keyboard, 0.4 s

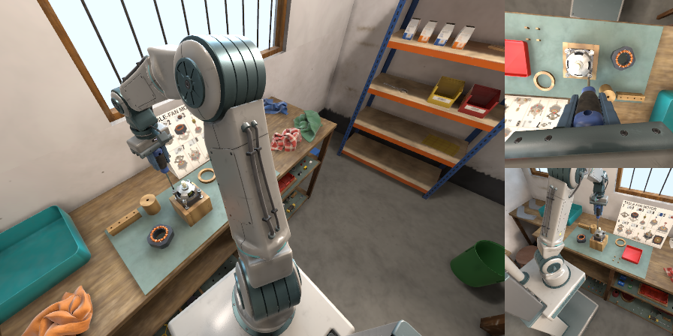R -297 480 474, 0 100 0, -55 0 -84, 31. Base. Camera 781, 0 73 68, 100 0 0

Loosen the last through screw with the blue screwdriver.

> e46 x31
